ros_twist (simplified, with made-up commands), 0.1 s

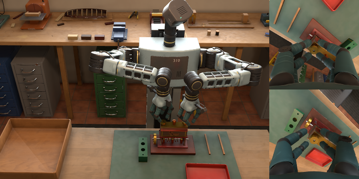R 398 -50 1057, 0 -1 -100, -61 79 0, 29, tips 19 -23 131, 19 22 131, -19 22 131, -19 -22 131. L 427 77 1057, 0 0 -100, 61 -79 0, 13, tips 19 16 129, 19 -13 128, -19 -13 128, -19 13 128. Base. Camera 1526 -147 2026, -81 -2 -59, -2 100 0

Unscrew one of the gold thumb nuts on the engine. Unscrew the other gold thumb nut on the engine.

right_twist: {linear: {x: -0.008, y: 0.017, z: -0.045}, angular: {x: 0.07, y: 0.00, z: -0.98}}
right_gripper: {position: 0.021}
right_thumb: {thumb_x: 0.000, thumb_y: 0.072, thumb_z: -0.002}
right_index: {index_x: 0.000, index_y: -0.072, index_z: -0.004}
right_middle: {middle_x: 0.000, middle_y: -0.072, middle_z: -0.004}
right_ring: {ring_x: 0.000, ring_y: 0.072, ring_z: -0.004}
left_twist: {linear: {x: 0.011, y: -0.012, z: -0.052}, angular: {x: 0.01, y: 0.02, z: -0.97}}
left_gripper: {position: 0.021}
left_thumb: {thumb_x: 0.000, thumb_y: -0.078, thumb_z: -0.003}
left_index: {index_x: 0.000, index_y: 0.088, index_z: 0.003}
left_middle: {middle_x: 0.000, middle_y: 0.088, middle_z: 0.003}
left_ring: {ring_x: 0.000, ring_y: -0.088, ring_z: 0.003}
cmd_vel: {linear: {x: 0.000, y: 0.000}, angular: {z: 0.00}}
